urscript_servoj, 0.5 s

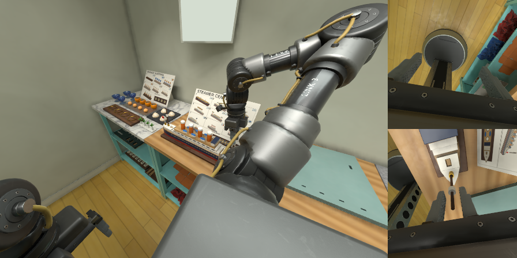R joints 35 135 -46 136 -70 26 117, 130 -562 175, -15 2 -99, -16 -99 1, 27. L joints 124 -3 -92 123 -67 26 -138, 317 -20 189, 0 0 -100, 0 -100 0, 110. Torso joints 659. Base. Head -63 35. Camera 90 -79 552, 37 -73 -58, -89 -45 0
servoj([0.6028, 2.3534, -0.8110, 2.3792, -1.2197, 0.4545, 2.0493]) # right
rq_move(192) # right
servoj([2.1720, -0.0572, -1.6002, 2.1510, -1.1620, 0.4574, -2.4162]) # left
rq_move(0) # left
set_torso([0.659])
set_base([0.000, 0.000, 0.0000])
set_head([-1.0989, 0.6187])

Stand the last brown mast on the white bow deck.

servoj([0.5975, 2.3738, -0.7878, 2.3713, -1.2261, 0.4851, 2.0382]) # right
